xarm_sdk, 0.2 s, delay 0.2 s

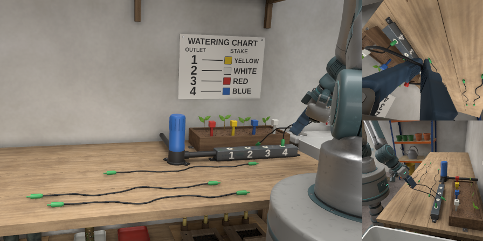R 525 -200 147, 45 26 -85, -71 68 -17, 3. Base. Camera -401 451 405, 94 -25 -22, -25 -97 3
arm.set_servo_cartesian([525.1, -199.9, 147.0, -168.6, 29.4, -128.2])
arm.set_gripper_position(26)
base.move(0.0, 0.0, 0.0)

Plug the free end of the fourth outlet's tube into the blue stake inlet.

arm.set_servo_cartesian([518.0, -194.0, 165.7, -178.5, 37.6, -121.8])
arm.set_gripper_position(0)
base.move(0.1, -0.2, 0.0)
